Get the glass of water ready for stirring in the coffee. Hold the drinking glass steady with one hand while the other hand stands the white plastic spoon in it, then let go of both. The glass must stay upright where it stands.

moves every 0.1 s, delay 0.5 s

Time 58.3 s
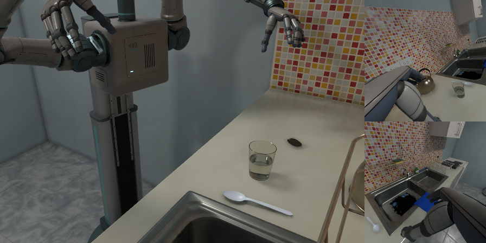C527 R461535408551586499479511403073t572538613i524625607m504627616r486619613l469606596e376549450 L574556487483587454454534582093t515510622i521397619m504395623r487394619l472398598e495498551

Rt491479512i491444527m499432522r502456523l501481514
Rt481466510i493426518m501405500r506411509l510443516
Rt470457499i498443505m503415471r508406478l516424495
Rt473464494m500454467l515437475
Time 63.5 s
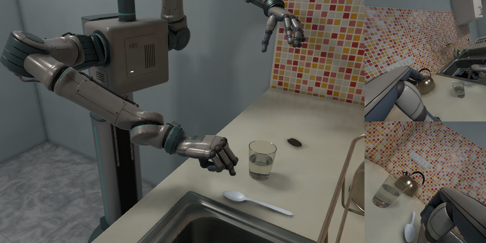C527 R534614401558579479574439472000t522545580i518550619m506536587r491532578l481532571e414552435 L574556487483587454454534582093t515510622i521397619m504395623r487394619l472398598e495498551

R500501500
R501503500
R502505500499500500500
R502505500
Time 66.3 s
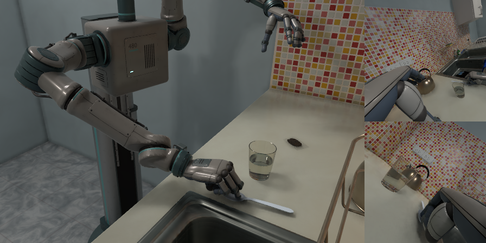C527 R537625400557579478574438472000t521545580i518550619m506536587r491532578l481532571e419558434 L574556487483587454454534582093t515510622i521397619m504395623r487394619l472398598e495498551

R497501516500517500500i499499500
R497501516500518500500
R496501516501518501500
R497502516501518501500
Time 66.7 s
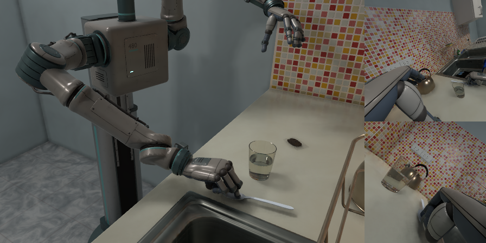C527 R536625402556578472570438465000t521545580i518550619m506536587r491532578l481532571e422553434 L574556487483587454454534582093t515510622i521397619m504395623r487394619l472398598e495498551

R497502516500518500500i500498499
R497502516500517500500
R497502516500517500500
R497502516500518500500i500496499
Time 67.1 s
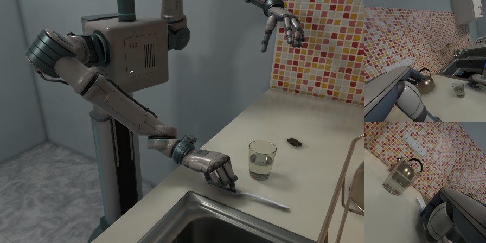C527 R534626408548578461560438450000t521545580i518550619m506536587r491532578l481532571e430547437 L574556487483587454454534582093t515510622i521397619m504395623r487394619l472398598e495498551

R498502516500518500500i500495499
R498502516500518500500
R498502516500518500500
R498502517501518501500i501494498
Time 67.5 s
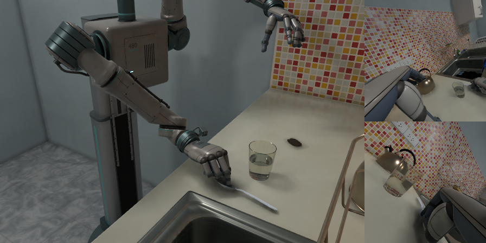C527 R531626414536579450545438436000t521545580i517552620m506536587r491532578l481532571e442544440 L574556487483587454454534582093t515510622i521397619m504395623r487394619l472398598e495498551

R498502516501518501500
R498502516500517500500i501493498
R498502516500517500500
R498503516501518500500i501493498
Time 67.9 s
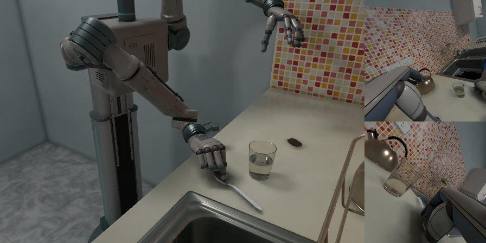C527 R529626420522578442526438426000t521545580i517552620m506536587r491532578l481532571e455543446 L574556487483587454454534582093t515510622i521397619m504395623r487394619l472398598e495498551

R498503515501518500500
R499503515501517500500
R499502514500516500500
R499502513500515500500
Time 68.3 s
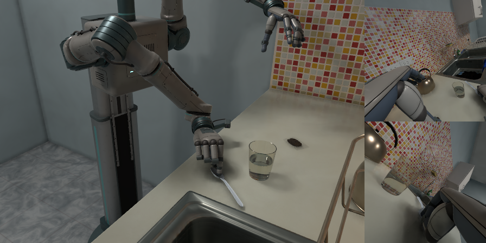C527 R527626427506578438507438422000t521545580i518551620m506536587r491532578l481532571e465544454 L574556487483587454454534582093t515510622i521397619m504395623r487394619l472398598e495498551

R499503510501512500500
R500503507501508500500
hold
R501503501
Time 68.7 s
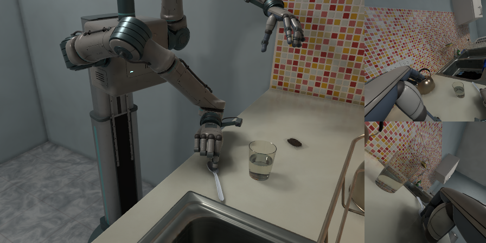C527 R525626433490579439486438422000t521545580i518550619m506536587r491532578l481532571e473546461 L574556487483587454454534582093t515510622i521397619m504395623r487394619l472398598e495498551

hold
hold
hold
hold
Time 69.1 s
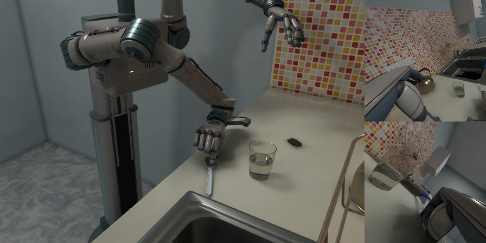C527 R524626437480579442475438426000t521545580i518549619m506536587r491532578l481532571e477547465 L574556487483587454454534582093t515510622i521397619m504395623r487394619l472398598e495498551

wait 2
Ri500496498
hold
R500499500500500500500
R501490500500500499500
R502481499i500497499
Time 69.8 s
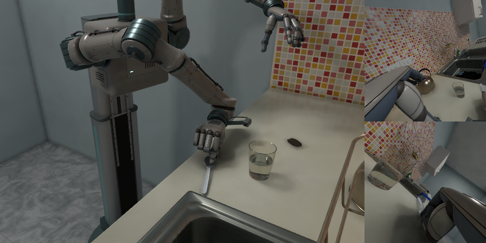C527 R524626437480579442475438426000t521545580i518549619m506536587r491532578l481532571e477547465 L574556487483587454454534582093t515510622i521397619m504395623r487394619l472398598e495498551

R501475500i500501500
R500476500i500502501
R500485500
Ri500502501
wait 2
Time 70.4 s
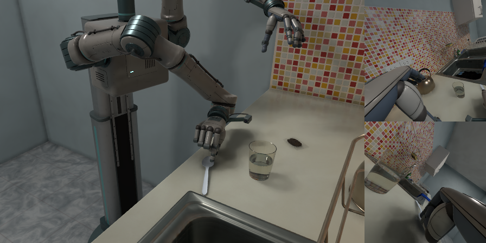C527 R524619437480579442474438425000t521545580i518547618m506536587r491532578l481532571e475542466 L574556487483587454454534582093t515510622i521397619m504395623r487394619l472398598e495498551

R500499499500497499500
R499497498500493497500
R498495496500489496500
R496493495501487494500
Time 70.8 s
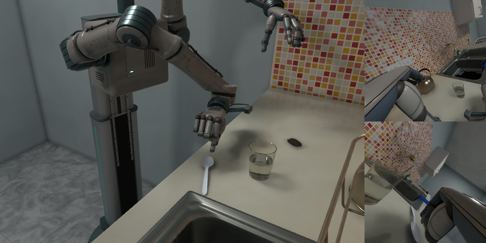C527 R524615437480579442474439425000t521545580i518549619m506536587r491532578l481532571e474539466 L574556487483587454454534582093t515510622i521397619m504395623r487394619l472398598e495498551

R496493494501485493500
R496492494500483493500
R496492494500482493500
R496492494500483493500e467496479
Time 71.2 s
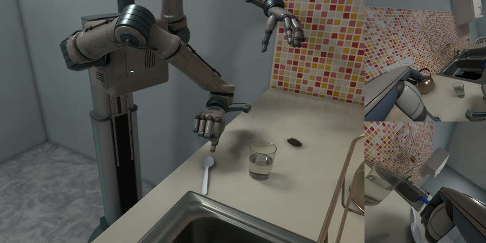C527 R524614437487579441478439424000t521545580i518550619m506536587r491532578l481532571e470537463 L574556487483587454454534582093t515510622i521397619m504395623r487394619l472398598e495498551

R496493494501484493500
R497494495501486494500
R498496496500490496500
R498497498500494497500
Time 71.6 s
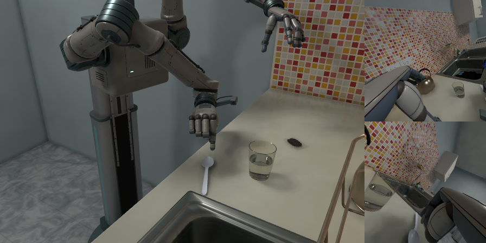C527 R523611434509580441490441420000t521545580i518550619m506536587r491532578l481532571e458532454 L574556487483587454454534582093t515510622i521397619m504395623r487394619l472398598e495498551

R499499499500497498500
hold
hold
hold
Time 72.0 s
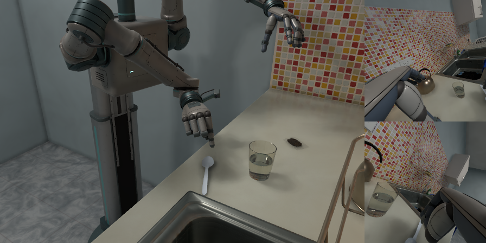C527 R522608432529579446503443418000t521545580i518550619m506536587r491532578l481532571e445532447 L574556487483587454454534582093t515510622i521397619m504395623r487394619l472398598e495498551

hold
Rt499500506i498508502
Rt498491525i497526504
Rt495466540i497540502
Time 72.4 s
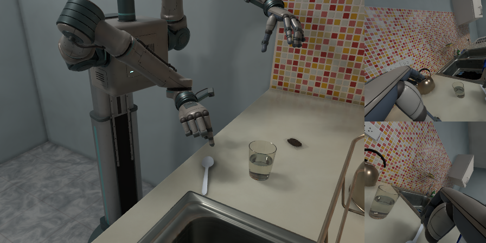C527 R522608431533578447505442418000t521545580i518550619m506536587r491532578l481532571e443532446 L574556487483587454454534582093t515510622i521397619m504395623r487394619l472398598e495498551

Rt494449534i499538499l501500500
Rt496457517i500530495
Rt499475502
Rt500489499l501500500
hold
R500500500500499500500t499506500i500494502 Lt500495500i500504501m500505500r500505500l500503502
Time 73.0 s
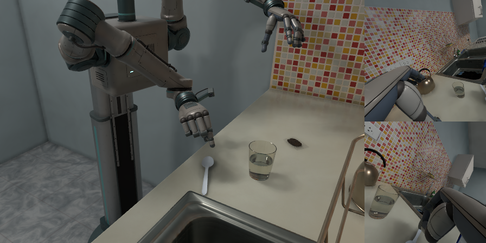C527 R522608431533578447505442418030t517517620i515587622m506536587r491532578l481532571e444532446 L574556487483587454454534582093t515510622i521397619m504395623r487394619l472398598e495498551

R500499498500497500500t500512500i500489503 L500502497500500501500
R499499497501494499500t500512500i500489503 L500505495500500503500t500495500i500503501m500505500r500505500l500503502
R498499495502490498500t500509498i500491499 L500506493499500504500
R497498493502486497500t500510490i500488488 L500507491499500504500
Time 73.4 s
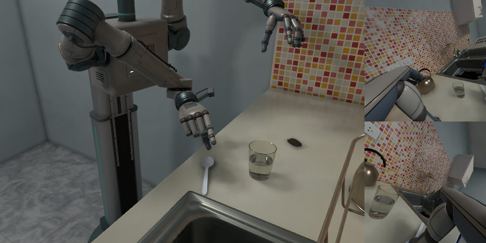C527 R522608431533578447505442418064t515491622i515604618m506536587r491532578l481532571e444532446 L574556487483587454454534582093t515510622i521397619m504395623r487394619l472398598e495498551

R496497493502484496500t500511486i501487484 L500510488499500505500t500498500i500498499
R496497493503483496500t501510487i501490486 L500513485499500507500t500500499i500501500
R497498492503483496500t502511490i502490493 L500515482499500508500t500501500
R497498492503483497500t501511495i501491498 L500517481499501509500t500501500i500502501e518506490
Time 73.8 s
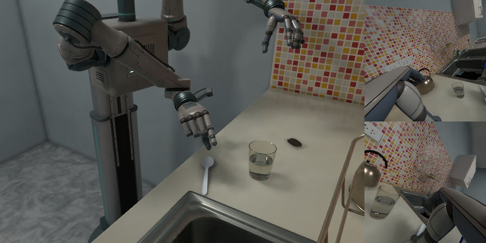C527 R522607431537578450510443418047t515502622i515593621m506536587r491532578l481532571e437532444 L574557486480586454453533582089t515504622i521400620m504400623r488400620l472402600e497498550

R497498492504483498500t500503499i500498499m500500499e454520497 L501517480498501510500i500502501e519508490
R498498492504482499500t500505499i501496499m500499496r500499496l501499497 L500518480498500510500i500501500
R498498492504482500500t500499500i500499500m500501500r500499500l501500500 L500518480498500510500
R498498491504483500500t500503499i500495499m500500499r500499498l501500499 L500517480498500509500
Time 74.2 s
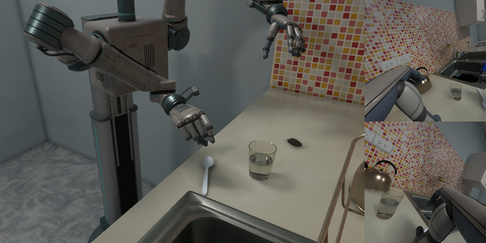C527 R521606428551578464527445421026t516516608i516578606m506536587r491532578l481532571e419537439 L574561480473583452450530581088t515503622i521400620m504401623r488401620l472402600e503500548

R498498492505483501500i500499500m500501502r500500502l501501502 L501518481498500509500
R498498491505483503500t500501499i500498499m500500501r500501500l501501501 L500518480499500510500
R499498492505483503500i500500501r500501501 L500518480499500510500
R500499492505483504500t500501500i500497500m500499500r500500499 L500518480498500510500
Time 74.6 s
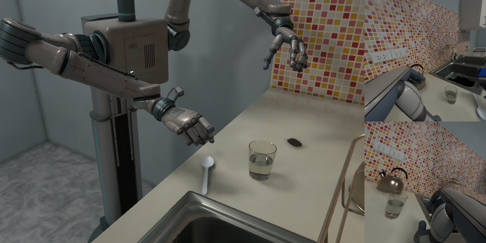C527 R521605425560578482545449427015t517524605i517572605m506536585r491531576l481532569e401544439 L574569471460577451447524581088t515504622i521402621m504401623r488401620l472402600e512503544

R500499492505483505500t501501500i500500501m500500501r500499500l500500501 L501518480498500509500e518516489
R500499492505483506500i500501500 L501519480498500509500e517517488
R500500492505484507500 L500519480498500510500e517518489
R500500491504485508500 L499518480499500510500
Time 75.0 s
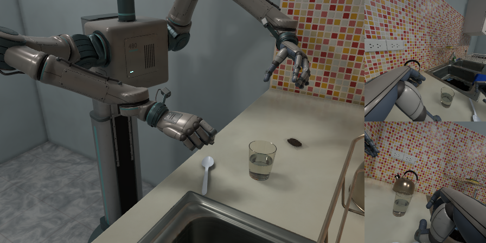C527 R520604422560580503564455437013t517525604i517569605m506536586r491531578l482532570e395546440 L573576462449569449444518581088t515504622i521402621m504401623r488401620l472402600e521508541

R500500492504486510500 L500518480499500510500
R500500492504486511500 L499518480498500509500
R500501492504487511500 L499519481498500509500
R500503492504488512500 L499519481498500509500
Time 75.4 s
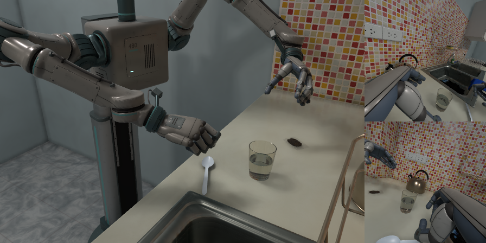C527 R520604419550583523580465452012t518526604i517569605m506536587r492531578l482532571e401539441 L573584453439560448442512581088t515504622i521402621m504401623r488401620l472402600e529516536

R500508492504488512500 L497519482499500508500
R500514493504488511500 L497519484499500506500
R500524495503491508500 L495518487499500504500
R500532497501495505500 L493517491e500513492
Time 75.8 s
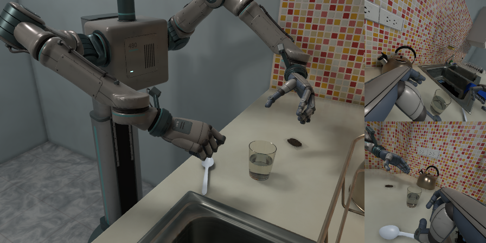C527 R519604416531587537593480469012t518526604i517570605m506536587r492531578l482532571e414533441 L573591445431549447441506581088t515504622i521402621m504401623r488401620l472402600e536525533

R500531499 L493514494e497509493
R499525500 L494510497500500500500
R499514500 L497504499
L499502500
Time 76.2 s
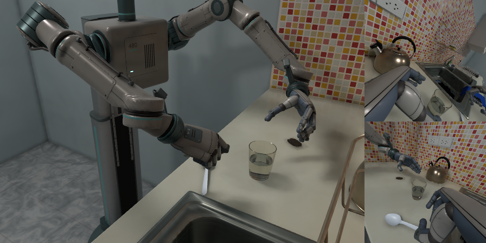C527 R519611413508588546599498486012t518526604i517570605m506536587r492531578l482532571e427537440 L571600437426540446442500581088t515504622i521402621m504401623r488401620l472402600e541535529

hold
hold
hold
R500502499
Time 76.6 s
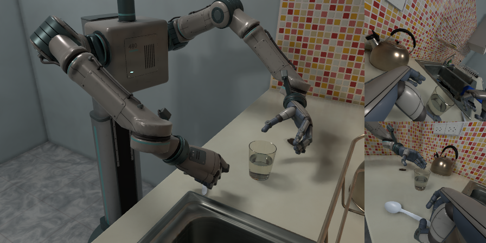C527 R519621413506588547599500488012t518526604i517570605m506536587r492531578l482532571e430542438 L569604435425539446442500581088t515504622i521402621m504401623r488401620l472402600e540537527

R501504499
R501506499500501500500
R501506499
R500506499
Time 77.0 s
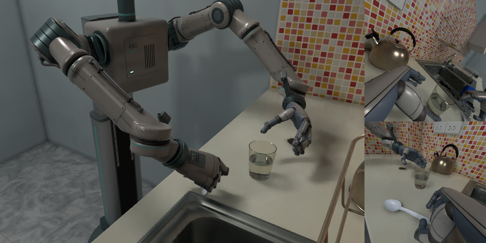C527 R519621413506588546599500488012t518526604i517570605m506536587r492531578l482532571e430542438 L569605435425539446441500581088t515504622i521402621m504401623r488401620l472402600e540538527

R501505499500501500500
R501505500
R501505500
R500505500
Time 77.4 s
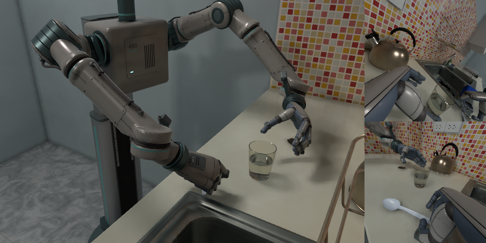C527 R519624412506588546599500487012t518526604i517570605m506536587r492531578l482532571e430544437 L569605435425539446441500581088t515504622i521402621m504401623r488401620l472402600e540538527

R500505500
R500506500
R500506500
R500506499
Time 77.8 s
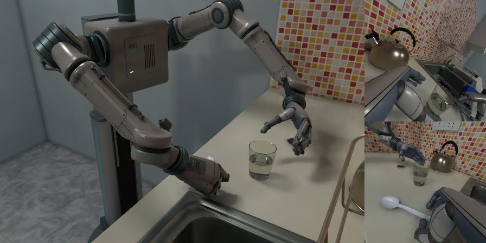C527 R519626412507588546599500486012t518526604i517570605m506536587r492531578l482532571e431545437 L569604435425539446441500581088t515504622i521402621m504401623r488401620l472402600e540538527

R500505499
R500500500
R499499500i499501501
hold
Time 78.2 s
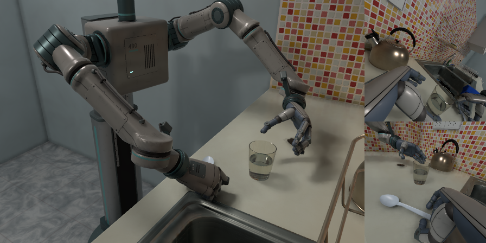C527 R519628412507588546599500486012t518526604i518570605m506536587r492531578l482532571e431546437 L569604435425539446441500581088t515504622i521402621m504401623r488401620l472402600e540538527

hold
hold
hold
Rt500505500i501495500
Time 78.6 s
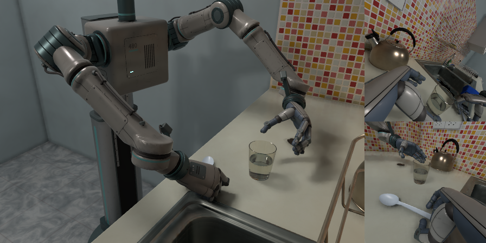C527 R519628412507588546599500486012t518526604i518570605m506536587r492531578l482532571e431547437 L569605435425539446441500581088t515504622i521402621m504401623r488401620l472402600e540538527

hold
Ri501495499
Ri501495499
R500500500t500501500i501495499
Rt500502500i500495499
Rt500503500i500496499
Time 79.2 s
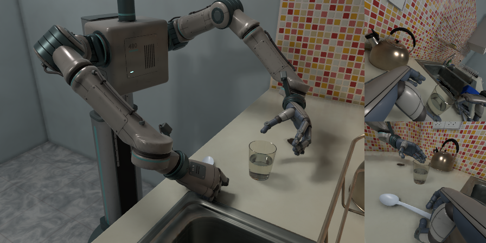C527 R519628412507588546599500486006t518530604i518566605m506536587r492531578l482532571e431546437 L569605435425539446441500581088t515504622i521402621m504401623r488401620l472402600e540538527

Rt500503500i500496499
Rt500504500i501496499
Rt500504500i501496499
Rt499500500i500500501
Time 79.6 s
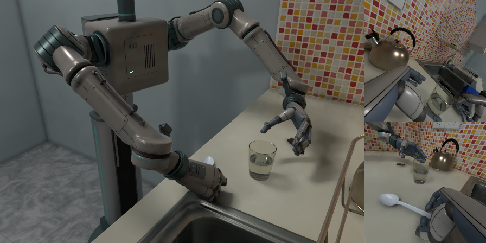C527 R519628412507588546599500486002t518532604i519561604m506536587r492531578l482532571e431547437 L569604435425539446441500581088t515504622i521402621m504401623r488401620l472402600e540538527

R500501500t500501498i500499499m500500498r500500498l501500499
R500502500t500502498i500497498m500498496r500499496l502499496
Rm500498496
Rt500503499i501496498m500498496r500499496l502499496
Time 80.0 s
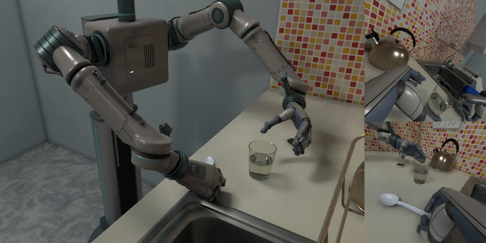C527 R519628412507588546599500486000t518536604i520556603m506536587r492531578l482532571e431546437 L569604435425539446441500581088t515504622i521402621m504401623r488401620l472402600e540538527

Rt500502500m500498496r500499496l501499496
Rt500501500i501497499m500498496r500499496
R500502500t499500500m500499496r500499496
Rr500500497l500501499
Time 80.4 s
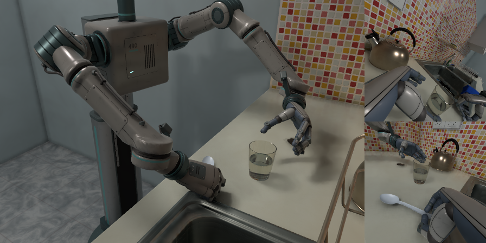C527 R519628412507588546599500486000t518537603i519556603m506534583r492530575l483531567e431547437 L569604435425539446441500581088t515504622i521402621m504401623r488401620l472402600e540538527

Rt499501499i500496498m500500498r500500497l501501499
Rm500500497r500500497l501501498
Rt499502499r500500496
Rm500500497l500500498
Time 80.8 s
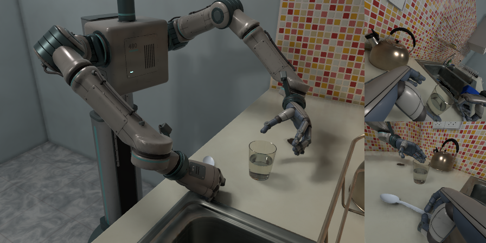C527 R519628412507588546599500486000t518537603i520556603m506533579r492529572l483530563e431547437 L569604435425539446441500581088t515504622i521402621m504401623r488401620l472402600e540538527

R500501500m500500497r500500497 L499501499
R500498500i501496497r500500497 L494503495
R500495500 L488506490
R500492500t499500500l501500500 L484509487
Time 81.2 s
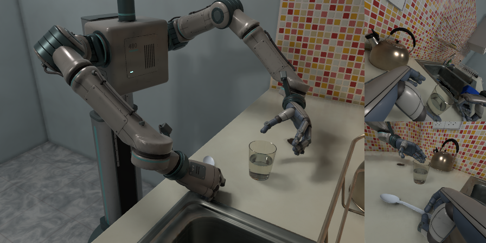C527 R519628412507588546599500486000t518538603i519556603m506533576r492529569l483531561e431547437 L569604435425539446441500581088t515504622i521402621m504401623r488401620l472402600e540538527

R500490500t500499501i501497498m500500502r499500500l501500502 L482510486
R500486500i501496498m500500503r499500501l501500503 L481510485
R500482500m500501504r499500502l500500504 L481510485
R500481500t499500499i500497498 L484509487e491506491
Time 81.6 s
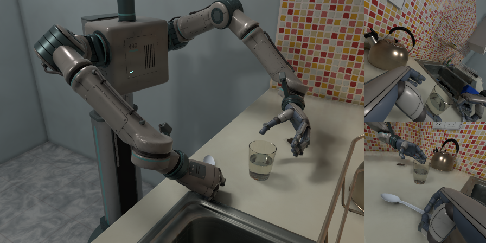C527 R519627412507588546599500486000t518538603i519557604m507533573r492529567l483531559e431546437 L565606432425539446442500581088t515504622i521402621m504401623r488401620l472402600e539538526

R500482500 L487507490
R500489500 L493504495
hold
hold
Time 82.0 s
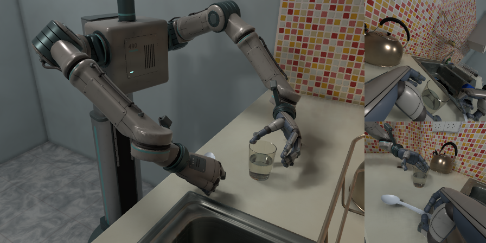C527 R519622412506588546599500486000t518537604i520556604m507533576r492529569l483531561e430543438 L558610427425539446442500581088t515504622i521402621m504401623r488401620l472402600e537541523

hold
hold
R501497500498500500500 Lt500488500i500511502m500512500r500511500l500509504
R503492499495501500500 L500500500
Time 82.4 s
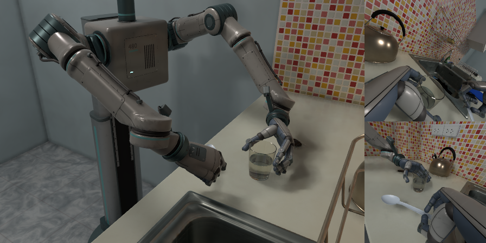C527 R519617412507588546599500486000t518536604i519556603m507534577r491529570l482531562e429540439 L555612424425539446442500581088t515504622i521402621m504401623r488401620l472402600e535542521

R506486498492501499500 Lt500488500i500510502m500511500r500511500l501510504
R509480497489501498500 Lt500491500i500504501m500512500r500510500l501511503
R511476497486502498500 Lt500493500m500512500r500511500l500511503
R512473496483502498500 Lt500500501i500501500m500499500r500504500l500503501
R512471496482502498500 Li500503500m500497499
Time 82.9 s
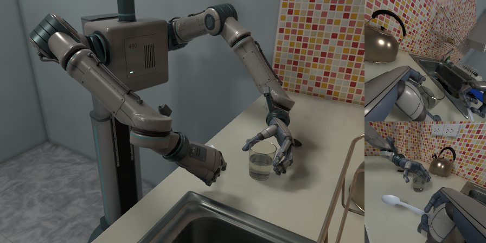C527 R520616411507589545599500486000t518536604i519556603m507534577r491529570l482531562e429539439 L555612424425539446441500581076t515498622i521408622m504407623r488407620l472407603e535542521

R512472496483502498500 Lt500496499i500504500m500498499
R512472496483502498500 Lt500494499i500505500m500504499r500501500
R512472496483502498500 Lt500492499i500506500m500506500r500504500l500503501
R513472496483502498500 Li500507500r500505500l500504501
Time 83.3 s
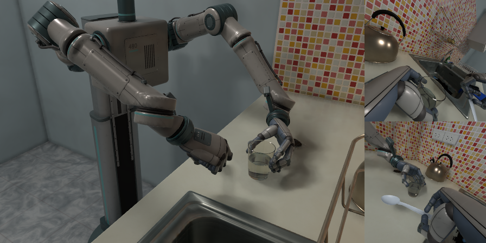C527 R524607409510596527598494484000t518536604i519556603m507534577r491529570l482531562e428530444 L555612424425539446441500581061t515491622i521413623m504418623r488420620l472420607e535542521

R513473496483502498500
R513473496482502498500 Li500505500r500501499
R512473496482503498500
R512473496483503498500
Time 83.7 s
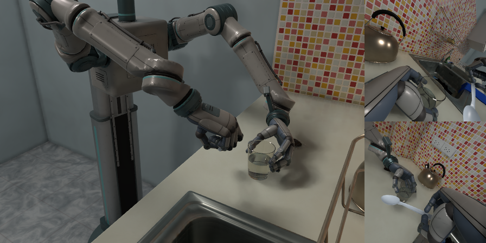C527 R529595407514599501598487483000t517536604i519556603m507534577r491529570l482531562e430519451 L555612424425539446441500581059t515490622i521414623m504417622r488419620l473418606e535542521

R513474496483502498500
R514476498483502498500
R514479501484502499500
R515490509490501499500
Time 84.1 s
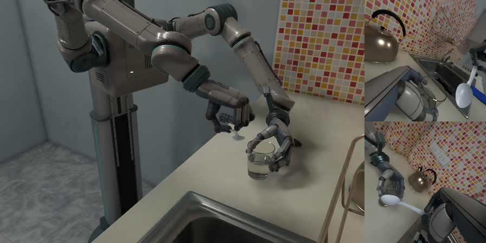C527 R535582403517594472596478485000t517536604i519556603m507534577r491529570l482531562e434511461 L555612424425539446441500581058t516490623i521416623m504418623r487421619l473422607e535542521

R514501514495501499500
R508505510
hold
hold
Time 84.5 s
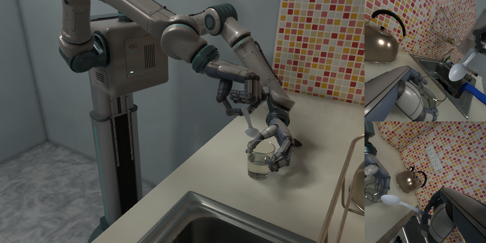C527 R540572402518586452595473488000t517536604i519556603m507534577r491529570l482531562e441506472 L555612424425539446441500581058t516490623i521416623m504418623r487421619l473422607e535542521

Lt498493499r500500501
R500502501
R499509506498500500500
R498517511496501500500 L500500500
